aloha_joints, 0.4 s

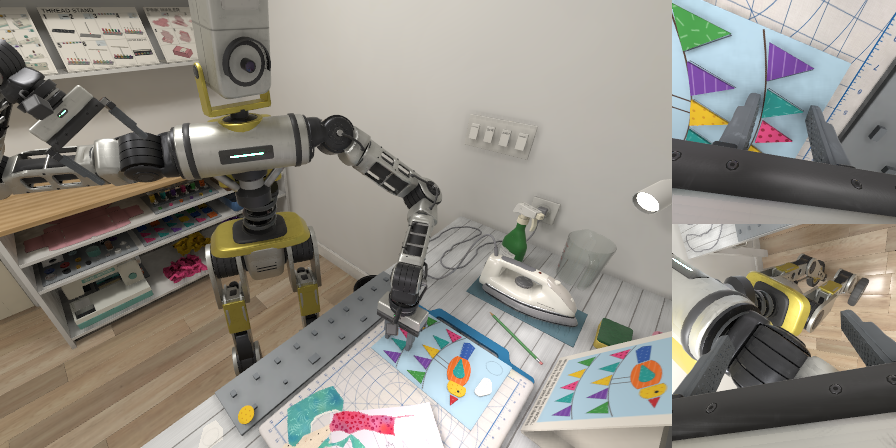R joints 137 96 -72 134 -16 105 -139, 127 -242 1264, -8 55 -83, 48 -71 -52, 110. L joints 23 53 -48 102 52 -81 -18, 369 288 793, 0 0 -100, -83 -56 0, 48. Torso joints 476. Base. Camera 832 -7 1489, -81 24 -54, 29 96 -2
[0.408, 0.920, -0.844, 1.785, 0.913, -1.418, -0.314, 0.44, 2.390, 1.672, -1.263, 2.345, -0.279, 1.840, -2.424, 1.00, 0.476, 0.000, 0.000, 0.000]

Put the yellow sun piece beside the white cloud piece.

[0.415, 0.925, -0.841, 1.803, 0.920, -1.434, -0.305, 0.49, 2.390, 1.673, -1.263, 2.345, -0.279, 1.840, -2.424, 1.00, 0.476, 0.000, 0.000, 0.000]
